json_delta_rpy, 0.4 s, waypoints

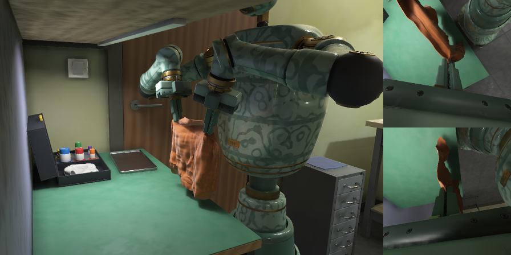R 316 -91 244, 1 35 -94, -100 4 0, 2. L 328 112 246, -1 -35 -94, -60 75 -27, 2. Base. Camera 764 761 404, -50 -85 -19, -86 50 3

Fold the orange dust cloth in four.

{"right": {"position": {"x": -0.6, "y": 0.4, "z": -8.3}, "rotation": {"roll": -1.0, "pitch": 0.2, "yaw": 0.0}, "grip": 0.00}, "left": {"position": {"x": 0.4, "y": -0.1, "z": -8.3}, "rotation": {"roll": 0.5, "pitch": -0.1, "yaw": 0.0}, "grip": 0.00}, "base": {"forward": 0.0, "left": 0.1, "turn_left": 0.0}}
